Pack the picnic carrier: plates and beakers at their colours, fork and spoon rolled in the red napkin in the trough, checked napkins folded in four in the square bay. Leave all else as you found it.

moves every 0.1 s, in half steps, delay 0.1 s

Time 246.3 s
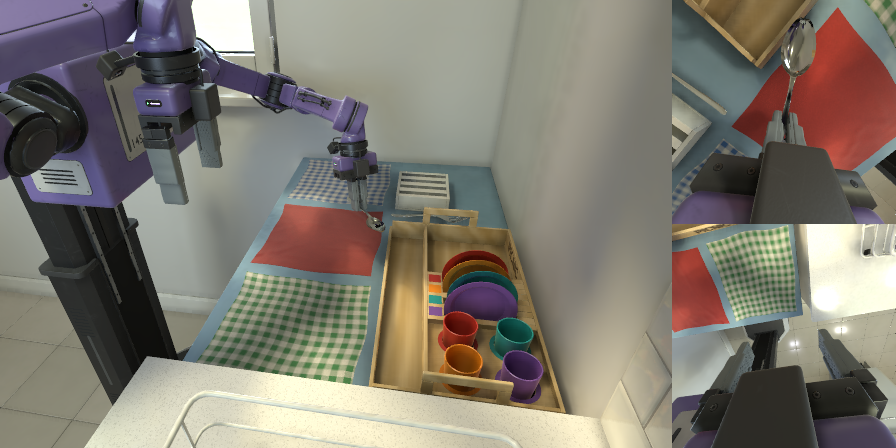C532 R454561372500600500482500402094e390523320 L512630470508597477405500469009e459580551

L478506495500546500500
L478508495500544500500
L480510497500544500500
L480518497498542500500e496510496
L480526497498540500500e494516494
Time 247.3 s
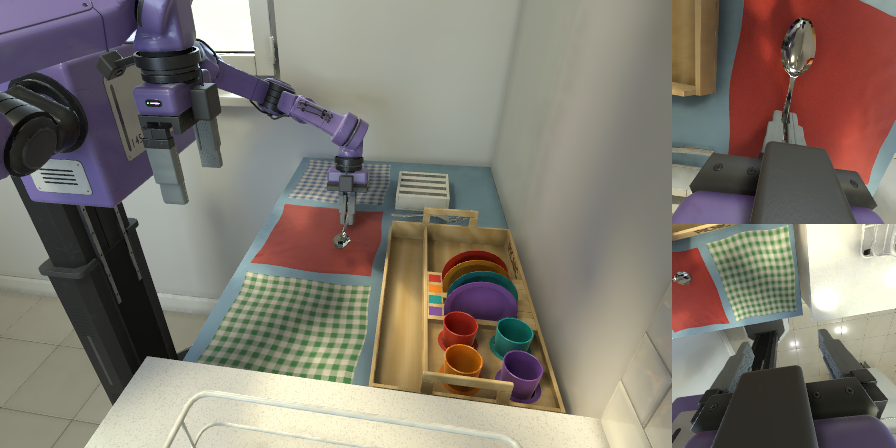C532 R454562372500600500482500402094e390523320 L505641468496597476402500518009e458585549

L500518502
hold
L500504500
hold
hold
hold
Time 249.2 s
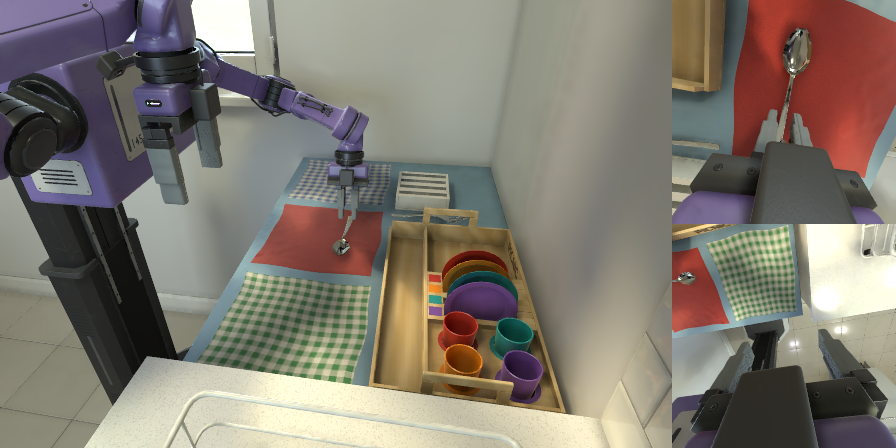C532 R454561372500600500482500402094e390523320 L506635469497597476401501515021e459582550

L525482513500462500500
L527488513500458500500
L529490513500456500500e500494504
L529492515500456502500e498498504
L529492515500456500500
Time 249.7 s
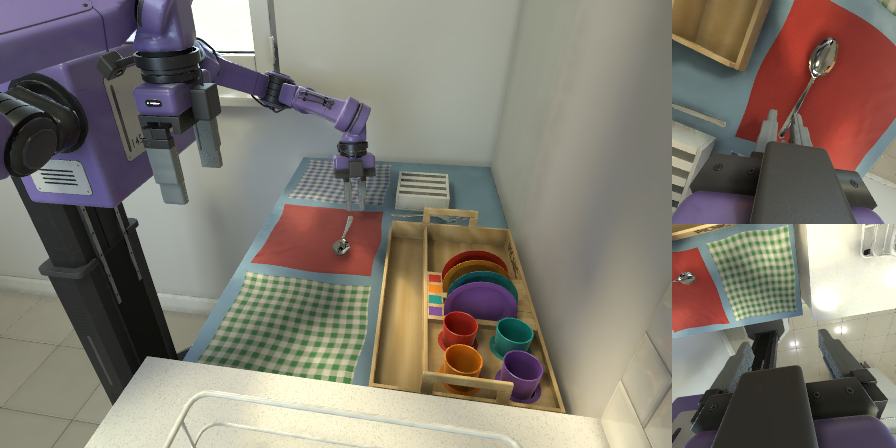C532 R454561372500600500482500402094e390523320 L512631472504597476401501488021e459580552

L529494515500456500500
L529492515500454500500
L529492515500454500500
L529490515500456500500e502496500
L529492515500456500500e502498498
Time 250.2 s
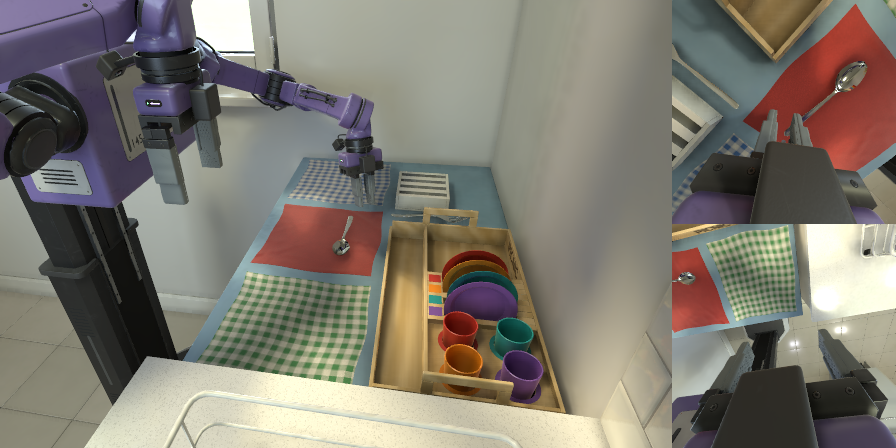C532 R454561372500600500482500402094e390523320 L518630475511597478410500457021e459579552

L529492515500456500500e502500496
L529492515500456500500
L529492515500456500500
L529492515500456498500
L529494515500456500500
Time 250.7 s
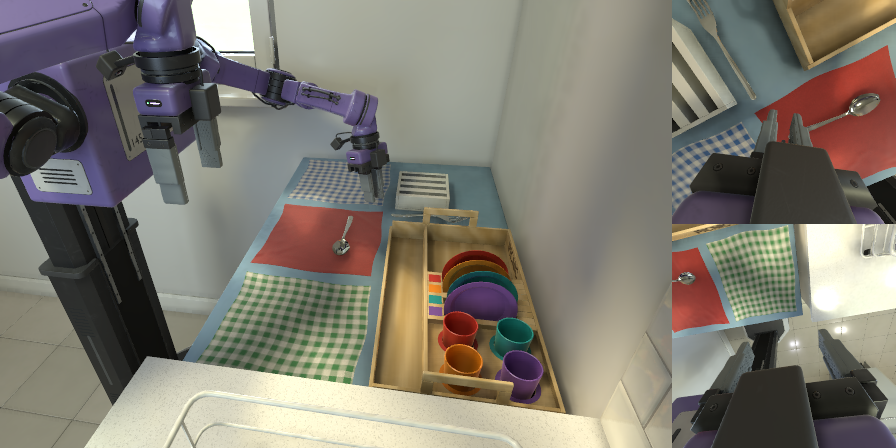C532 R454561372500600500482500402094e390523320 L524628479517597483430500429021e460577552

L529494515500456500500e508498490
L531496514500456500500e509502488
L537500512500456500500e513502483
L547504512500458500500e517504475
L562512509500462498500
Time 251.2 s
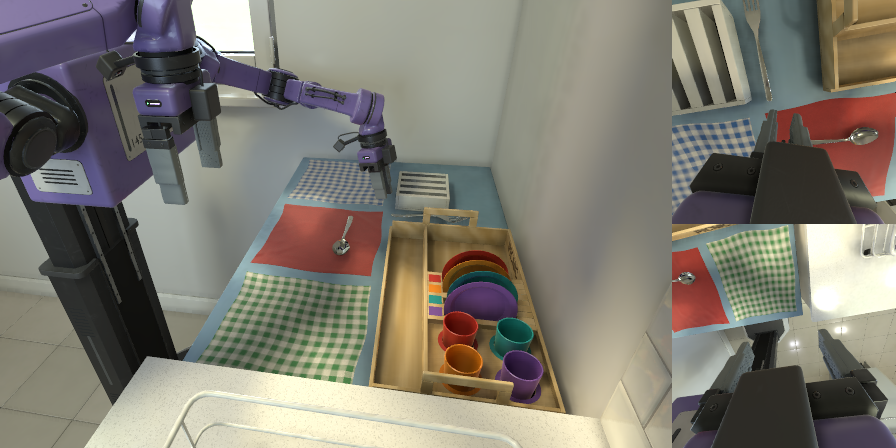C532 R454561372500600500482500402094e390523320 L530628481521597488452500412021e462577550

L572520505500466498503
L578528502500468498500
L580530500500470500500e531508437
L568528499500474500500e527508439
L554522499500480500500
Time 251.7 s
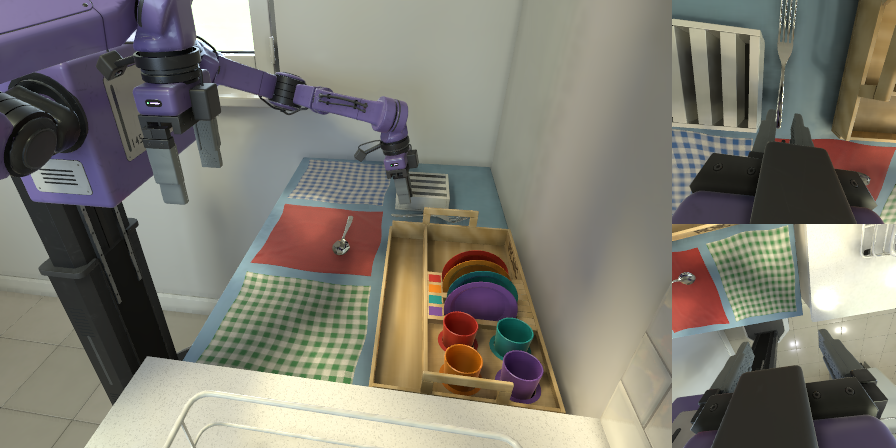C532 R454561372500600500482500402094e390523320 L545632482523597494475500403024e467578541

L532514498500488498500
L516506499
hold
hold
hold
L502510500
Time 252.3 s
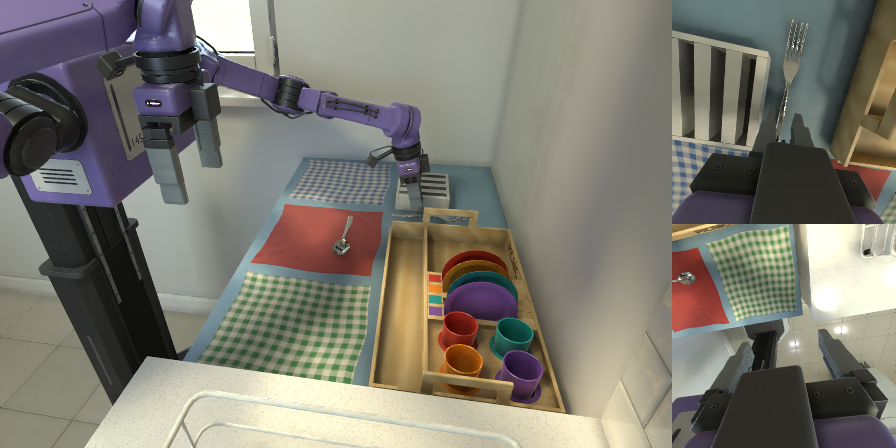C532 R454561372500600500482500402094e390523320 L551635482524597495482500402024e470579534

L506518500
L508532500
L510538500
L508538502
L504532500
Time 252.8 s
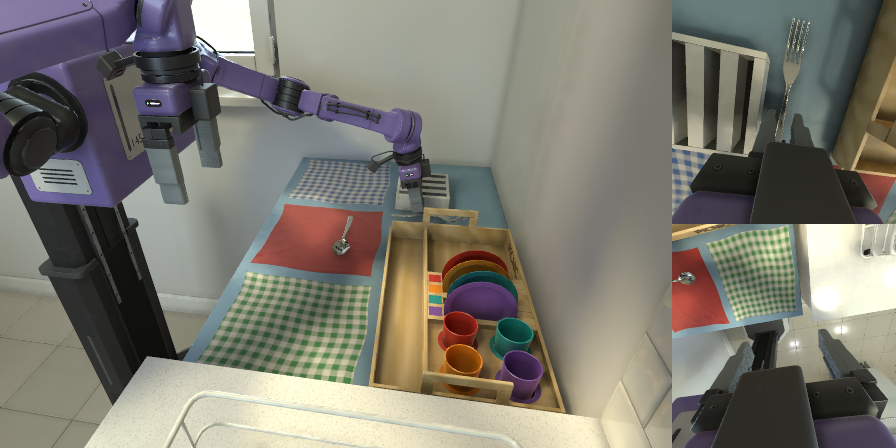C532 R454561372500600500482500402094e390523320 L552639482524597495482500402024e470579533

L502524500
L500518500
hold
hold
hold
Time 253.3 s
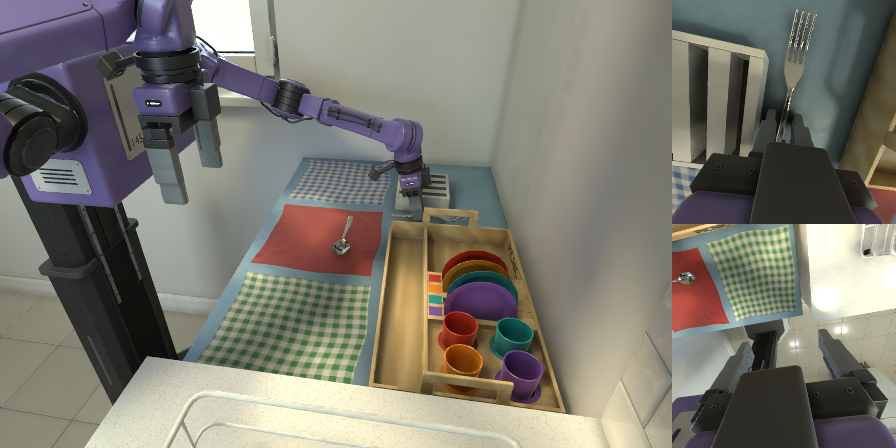C532 R454561372500600500482500402094e390523320 L552644482524597495482500402024e470580531

L500500500
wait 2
L500500500500500500493
hold
L500500500500500500493
Le498506498
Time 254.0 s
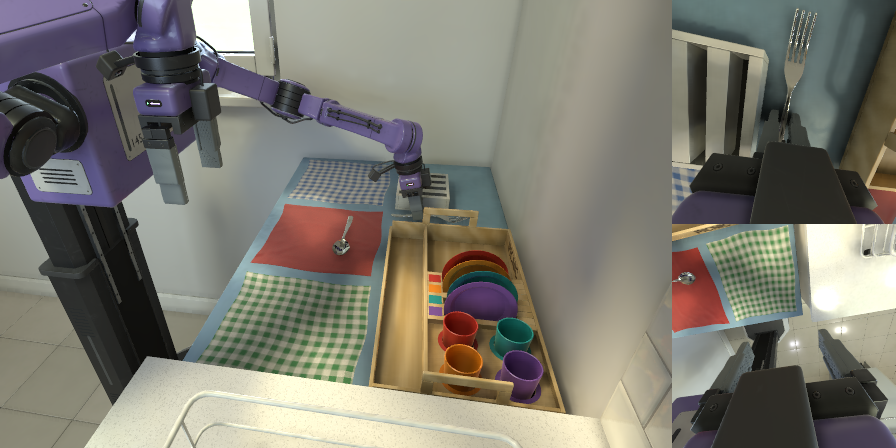C532 R454561372500600500482500402094e390523320 L553644482524597495482500402009e470581531

L500500500500500500497
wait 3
L500500500500500500497
hold
hold
L496492502
L494482502
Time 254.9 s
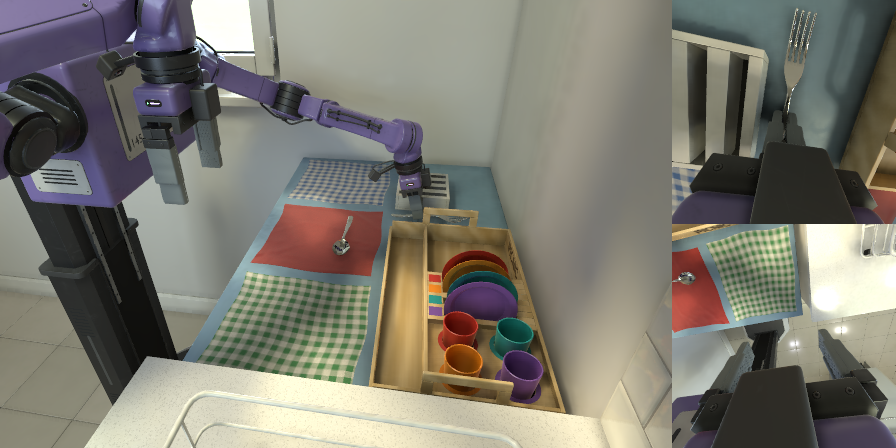C532 R454561372500600500482500402094e390523320 L553644482524597495482500402008e470581531

L488470503
L482458503
L458450500500504500500e486494541
L434446501500506500500
L410448500500508500500
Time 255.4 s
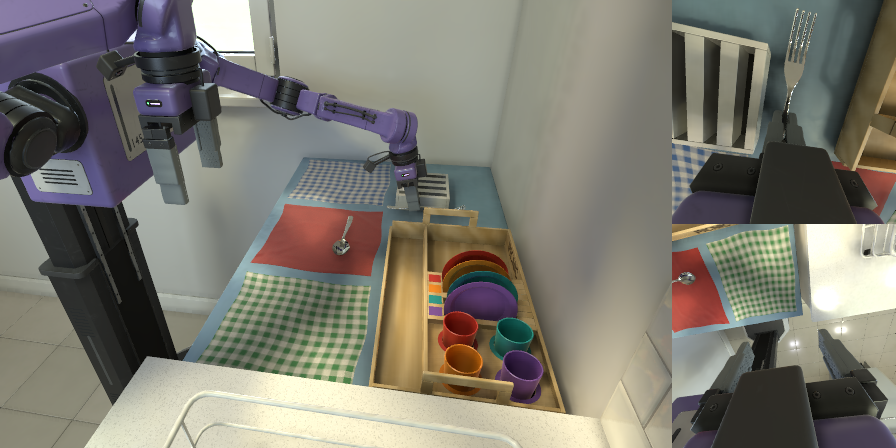C532 R454562372500600500482500402094e390523320 L548637482524597495481500402008e469580535

L398450497500510502500e469488569
L400460493502514502500e469488559
L410470490502520502500e474490547
L433484487500530502500e478494533
L451494488500538502500e485498523
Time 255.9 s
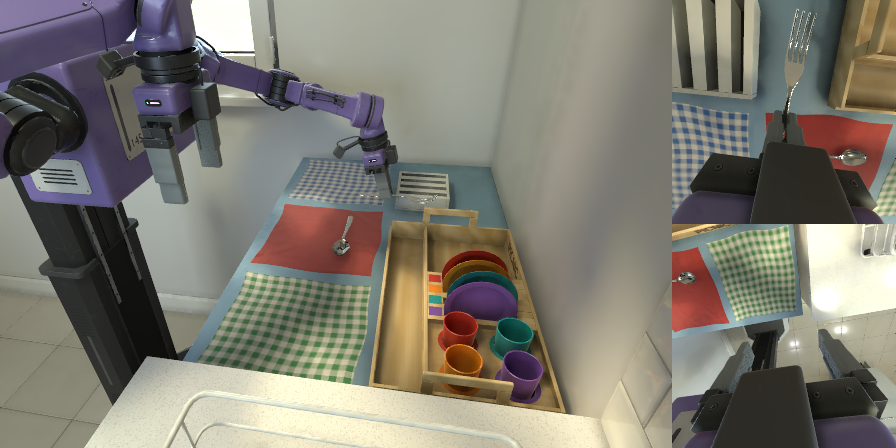C532 R454561372500600500482500402094e390523320 L530628481524597493472501404008e463577548

L467500488500542502500e487502515
L473502489500544502500
L475504487500544500500
L475504487500544500500
L473504485500544500500
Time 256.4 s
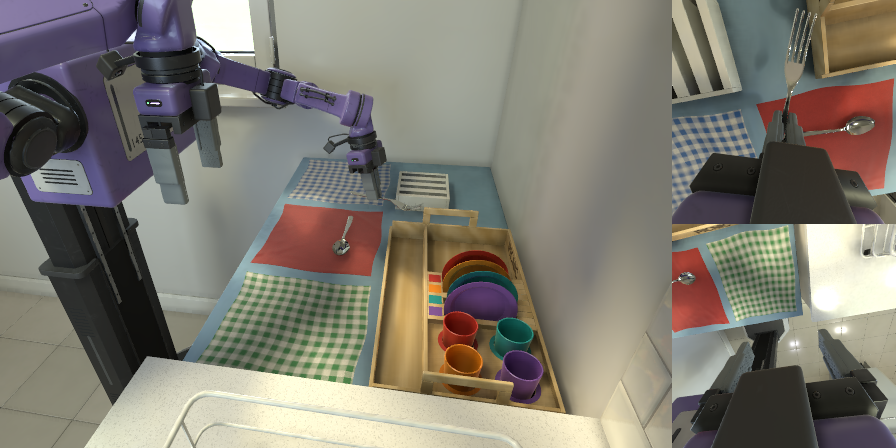C532 R454561372500600500482500402094e390523320 L523628479521597487445500417008e460577552

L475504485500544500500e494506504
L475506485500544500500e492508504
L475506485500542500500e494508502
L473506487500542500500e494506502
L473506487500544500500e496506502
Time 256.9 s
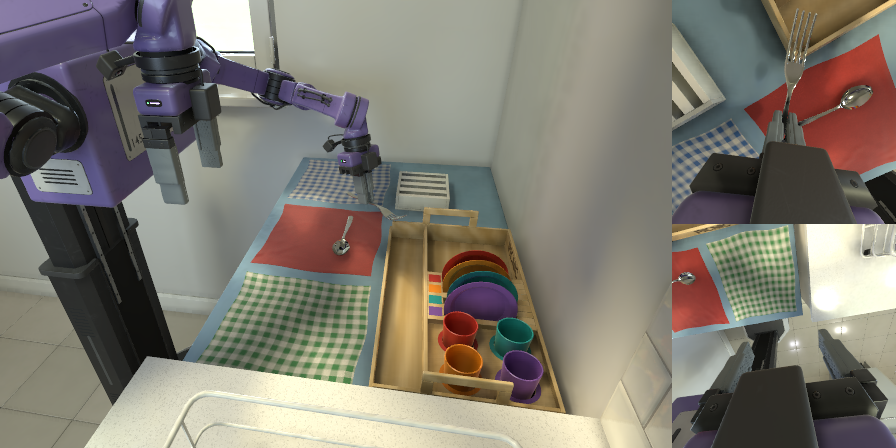C532 R454561372500600500482500402094e390523320 L517629475516597481422501438008e459578553

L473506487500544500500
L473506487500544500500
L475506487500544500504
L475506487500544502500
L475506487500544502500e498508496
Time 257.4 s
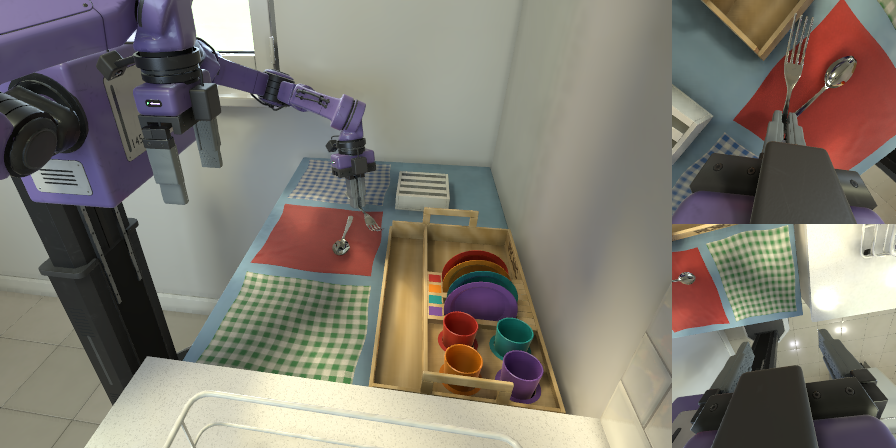C532 R454561372500600500482500402094e390523320 L511631472508597477405500468008e458579553

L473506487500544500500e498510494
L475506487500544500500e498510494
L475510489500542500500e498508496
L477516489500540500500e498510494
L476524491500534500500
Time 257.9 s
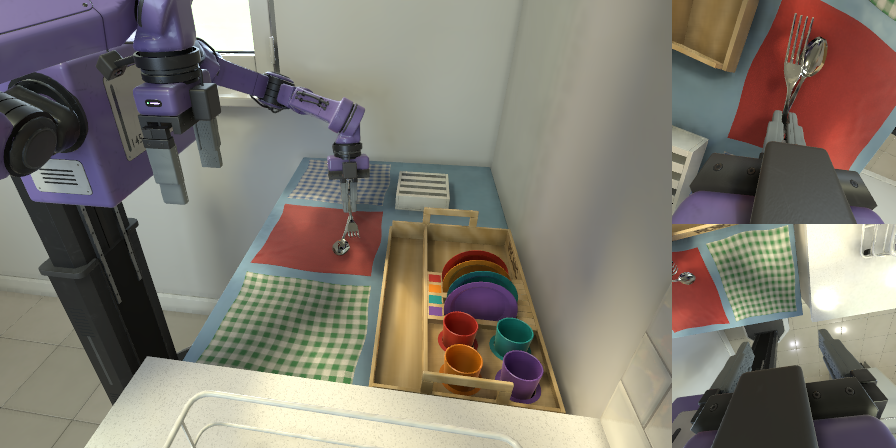C532 R454561372500600500482500402094e390523320 L507632470501597476400500495008e458580552

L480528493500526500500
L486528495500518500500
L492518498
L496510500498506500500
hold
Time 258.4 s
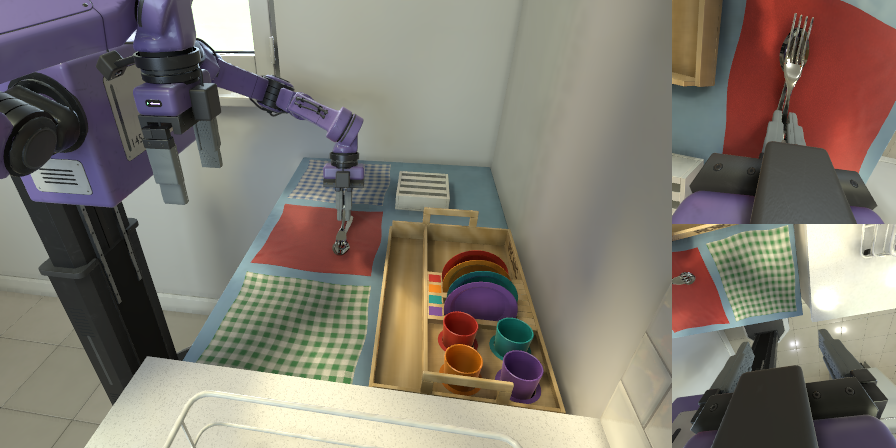C532 R454561372500600500482500402094e390523320 L504637469498597476401500511008e457582551

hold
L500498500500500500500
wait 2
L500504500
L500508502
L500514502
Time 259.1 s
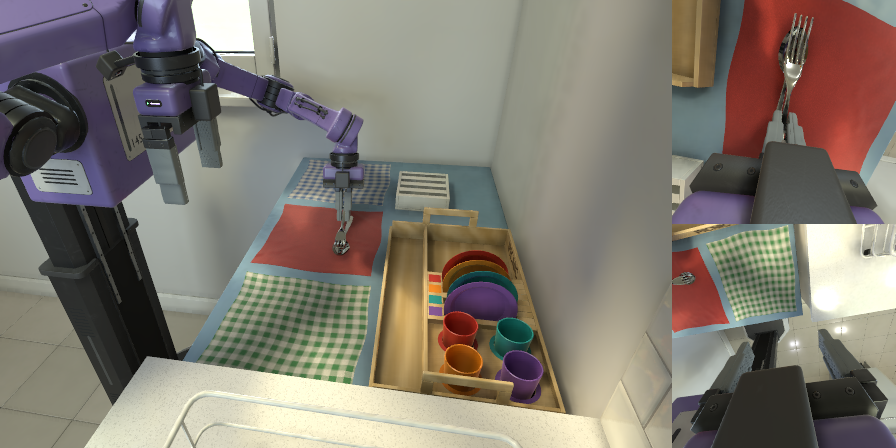C532 R454561372500600500482500402094e390523320 L503637469497597476401500512008e457582551

L500518502500498500500
L500518502
L500514502
L500508502
hold
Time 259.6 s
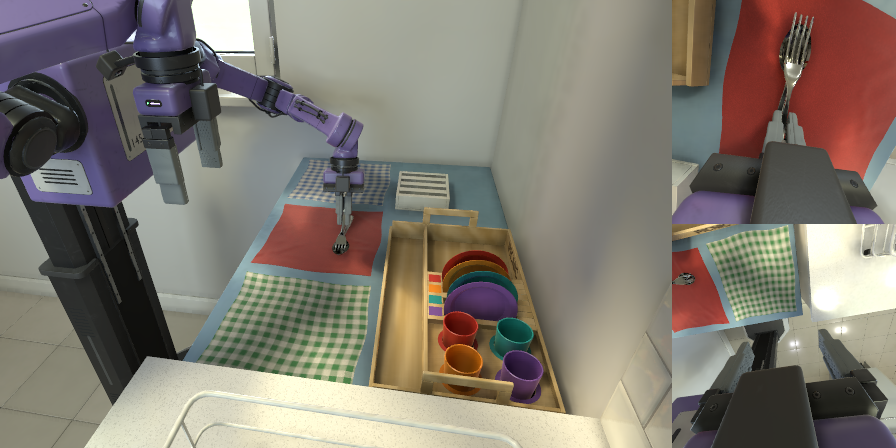C532 R454561372500600500482500402094e390523320 L503640469497597476401500511008e457583551

hold
hold
L500502500500500500511
hold
hold
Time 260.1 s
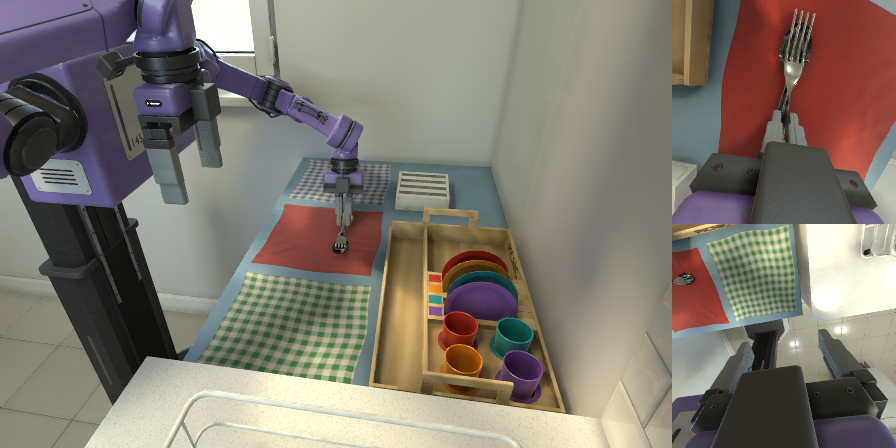C532 R454561372500600500482500402094e390523320 L504641469497597476401500511020e457583551

hold
hold
hold
R508504504500494500500 L500490502
R518512509500488500492 L502480502e500498502
R533520516500476500500 L502464504e502492504
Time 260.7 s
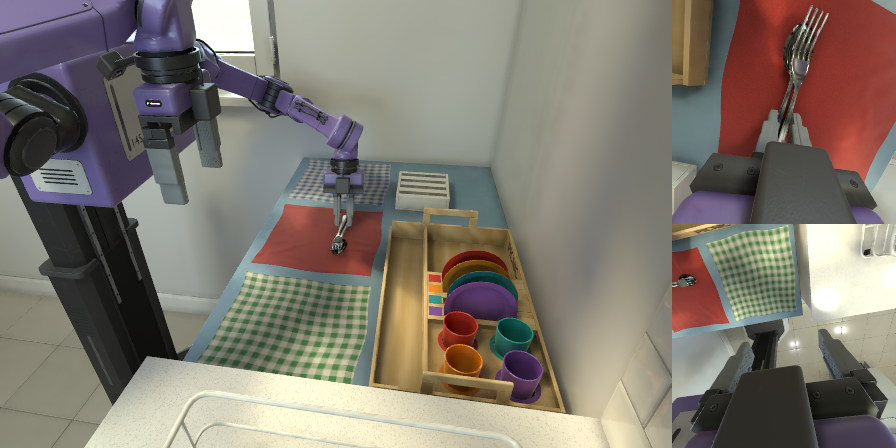C532 R454562372500600500483500402094e391523320 L503641469497597476401500511019e457583551

R545528520500470500496 L504456506e504488506
R553538531500462500500 L508458510502500500500
R558550539500460500496 L509466512
R560558549500458498500 L511478513504502500500
R559566557500458498496 L513484513
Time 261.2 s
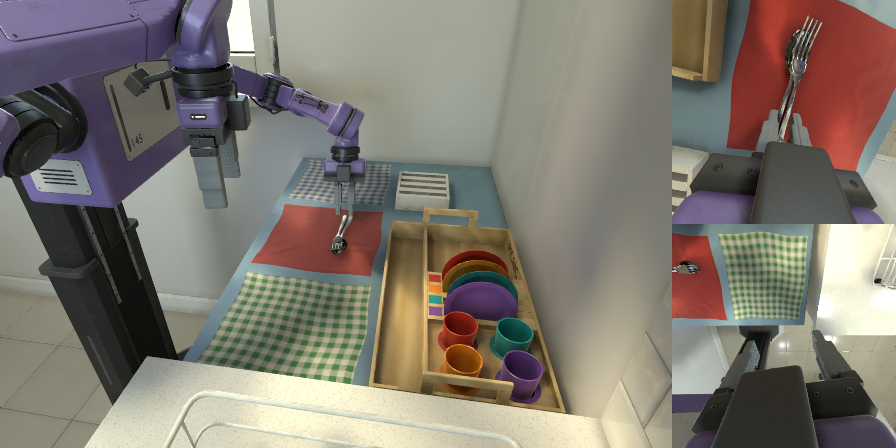C532 R464569378499600500506500400077e403519324 L505633471498597476401500511019e458580553

R559568561500456498500 L515490513504504500500
R559570561502456498496e585508530 L515492513504504498500
R559570563502456498500e587518532 L517494513506504498500
R561570563502456498496 L515494513
R561568563502456498500 L517494513506502500500
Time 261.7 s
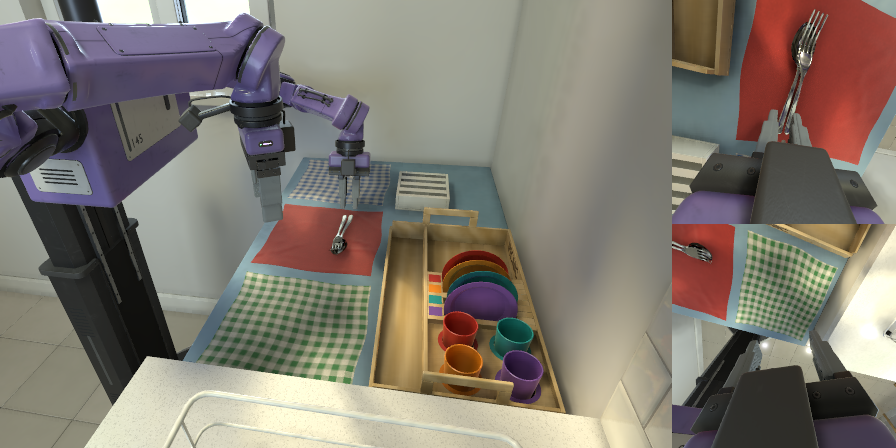C532 R475581389499600499533500406069e417519329 L507631474498598479401501513019e459579552

R559568563502456498495 L517494513504502500500
R559570563502458498500 L517494515506504500500
R559570561500458498496e578544550 L515494513
R559570561500458498500e574548552 L515494513504504498500
R559570561500456498496 L517494513504502498500
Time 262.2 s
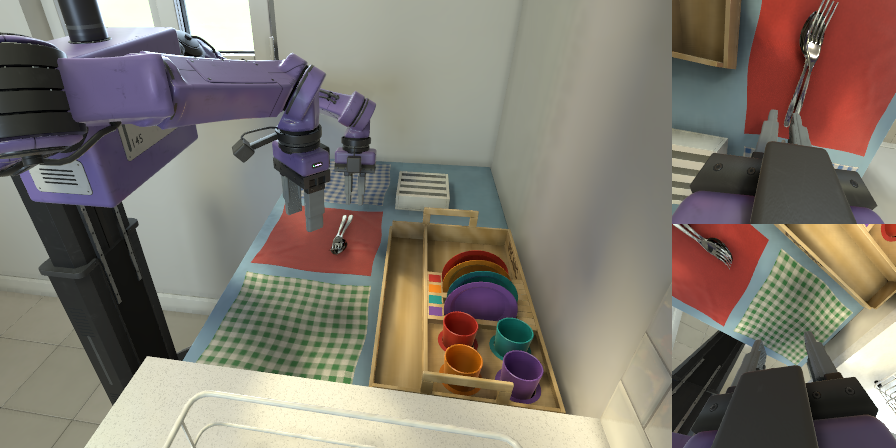C532 R487595402499600500560500420056e434524339 L511630476497598483401500516019e460578551

R559570563502456498500 L517496513504502498500
R559570563502456498496 L515496513506502498500
R559568561502458498500 L515498513506504498500
R559570561500458498495e551558569 L517498513506504498504
R557572557500458498500e545562568 L523500517508504498500
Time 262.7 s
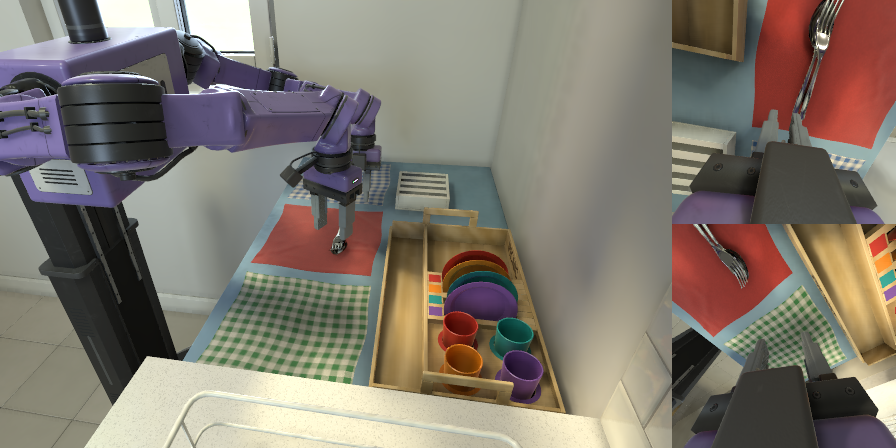C532 R499610414499600500581501442048e448535352 L514629479498599486402500517019e461577551

R553574555500456498493e539566566 L533502522510502498507e511502485
R552574549500456498500e531566566 L543508530514500499500e513504479
R548574544500458498497e525564563 L549512530516500497503e507504484
R540564538500464498500 L543514528516500497500
R531552530502472498500 L535512522514500497500
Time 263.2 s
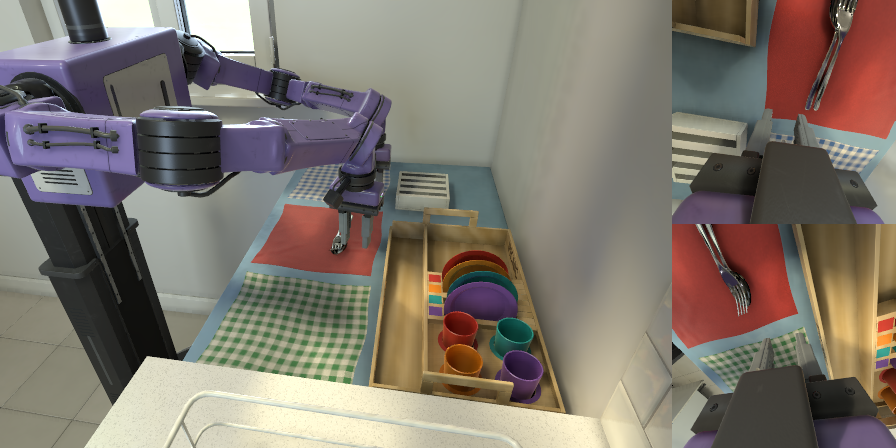C532 R510625425499600499595501469033e455548366 L521630484499600493402500519034e463577548

R519530517502482498500 L521506513
R510516506
hold
hold
R500500500 L500500500
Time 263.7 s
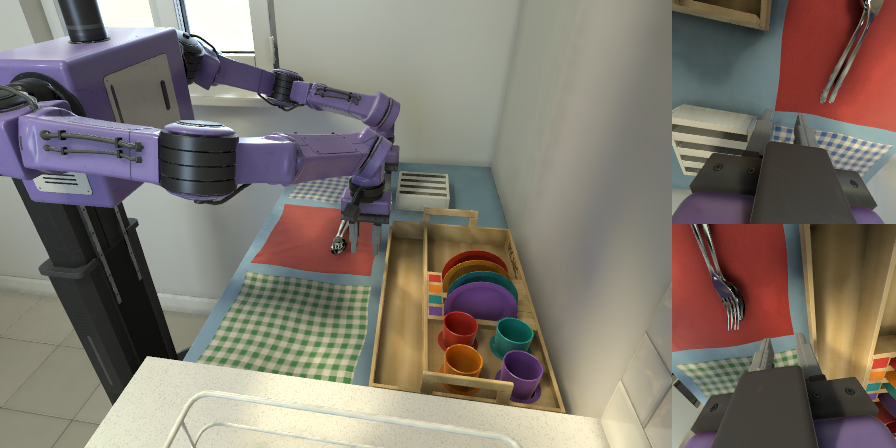C532 R514632429499600500598501481033e457553372 L526631487500600499402500519034e465577545

hold
R500504500 L498506500
R498512500 L496514502
R494526502498500498496 L494528502502500500496
R492540502 L492542504
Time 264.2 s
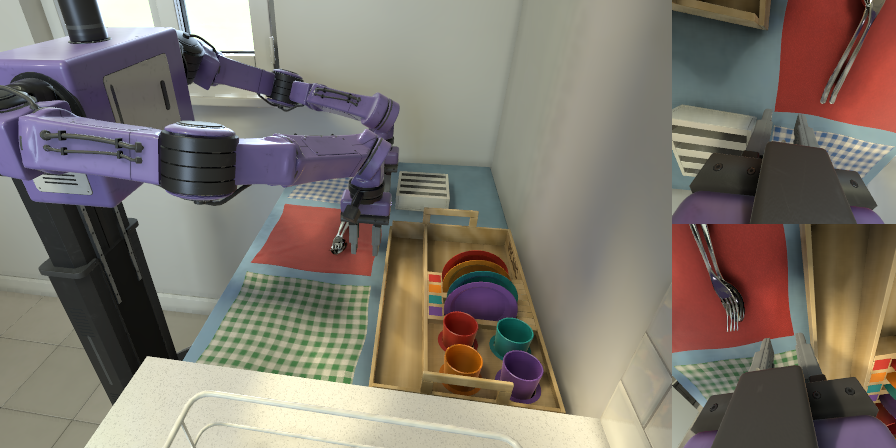C532 R514633429500600500598500481033e457553372 L525633487500600500402500519033e465577545

R492548502 L492550504e490522498
R492548502 L492548504
R494540502 L494538502
R496528502e498520504 L494530500
R498520500e498518502 L496522500
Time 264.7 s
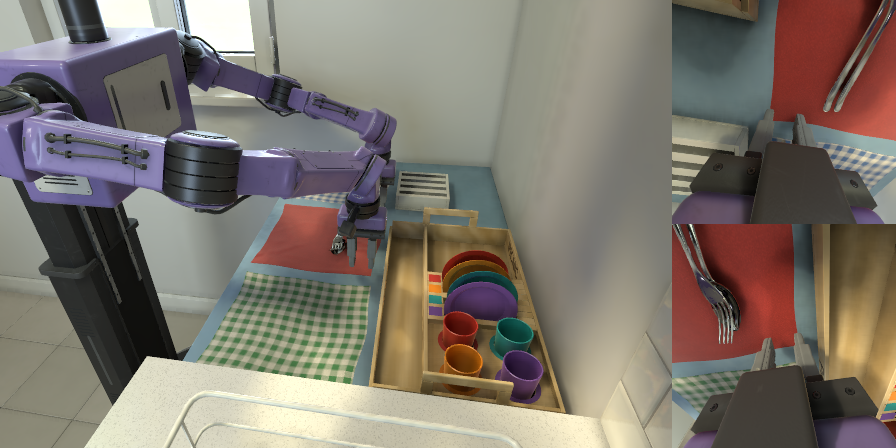C532 R513641429500600499598500481029e457557373 L524642487500600500402500519030e464580545

R498518500 L498518500
R498514500 L500514500
R498512500 L500512500
R500508500 L500508502
hold
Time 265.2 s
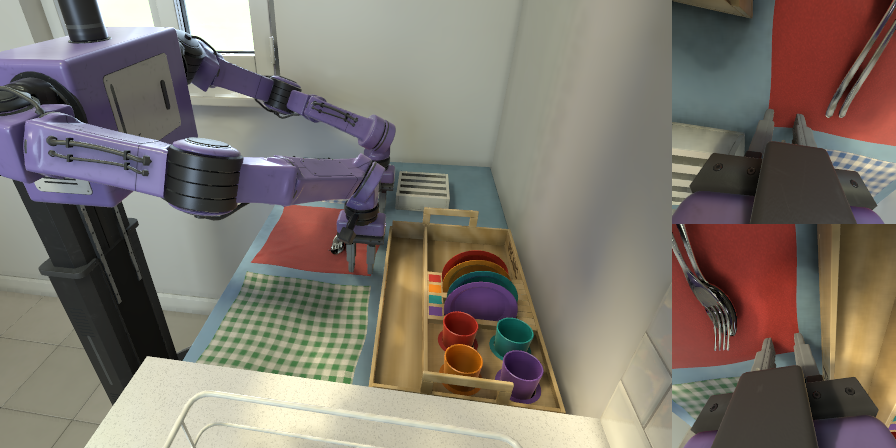C532 R512645429500600499598499481029e457560374 L524645487500600500402500519030e463581544

R500504500500500500497 L500504500500500500497
L500504500500500500496
hold
hold
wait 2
R498504500500500500497 L498504502500500500497
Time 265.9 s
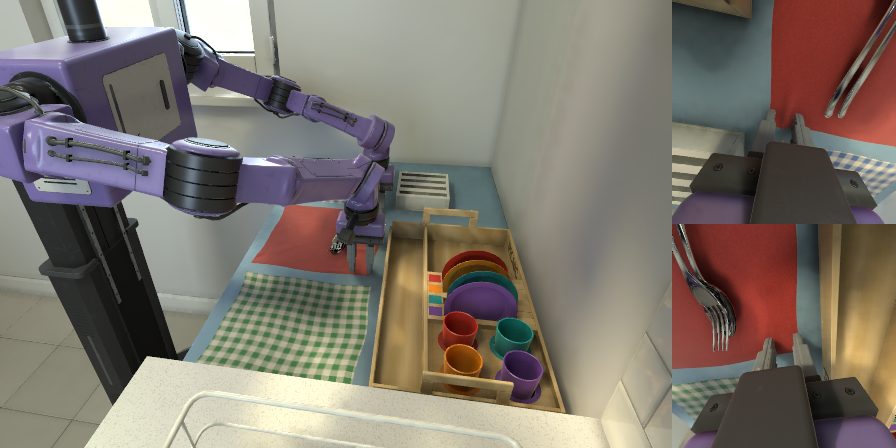C532 R512645429501600499598499481026e457560374 L524645487500600500402500519026e463581545

R498504500500500500504 L498504502500500500504
R496504500500500500505 L496504502500500500506
R496504500500500500504 L496504502500500500504
R494504500 L494504502
R494504500500500500495 L494504502500498502496
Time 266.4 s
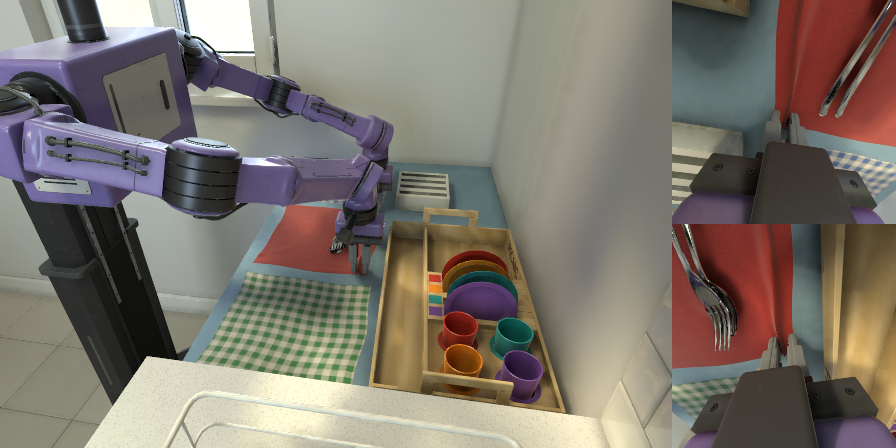C532 R511645429501600499598499481014e457560373 L523645488501600500402501519014e463581545

R494504502 L494504502
R494504502500500500497 L494504502500500502497
L494504502500500500500
R494504500500500502497 L494504502500500500497
R494504500 L494504502
